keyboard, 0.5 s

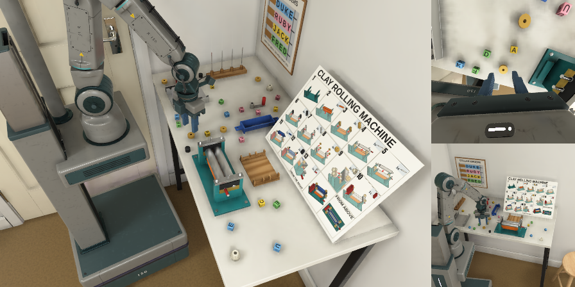R -86 737 806, 0 100 0, 67 0 -74, 39. Camera 796, 0 72 70, 100 0 0

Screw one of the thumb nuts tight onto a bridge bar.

> f13
